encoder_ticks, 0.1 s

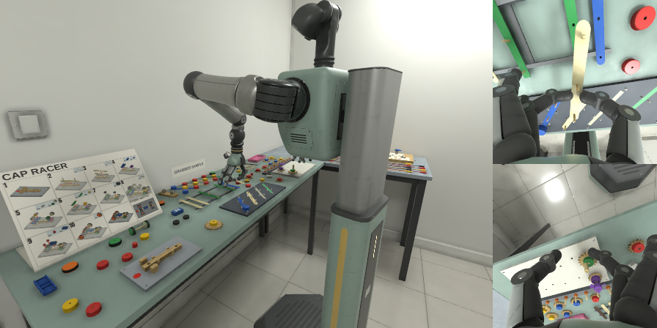R joints 114 90 -121 126 -84 -4 41, 348 -442 113, 1 0 -100, 11 99 0, 41, tips 0 -31 145, 23 102 129, 0 28 146, -23 102 129. L joints 102 8 -120 101 -63 6 -93, 468 28 68, 1 5 -100, -8 -100 -5, 9, tips 0 16 129, 23 -85 142, 0 -10 130, -23 -83 142. Torso joints 743. Base. Camera -343 751 460, 69 -67 -27, -70 -71 -1
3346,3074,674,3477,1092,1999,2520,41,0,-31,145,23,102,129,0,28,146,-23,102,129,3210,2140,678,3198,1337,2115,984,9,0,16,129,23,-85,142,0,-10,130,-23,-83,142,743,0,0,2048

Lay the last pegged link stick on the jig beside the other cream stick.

3347,3074,675,3478,1090,2000,2521,42,0,-31,145,23,103,130,0,29,147,-23,103,130,3221,2068,692,3261,1326,2102,998,0,0,14,127,23,-82,143,0,-7,127,-23,-82,143,742,0,0,2048
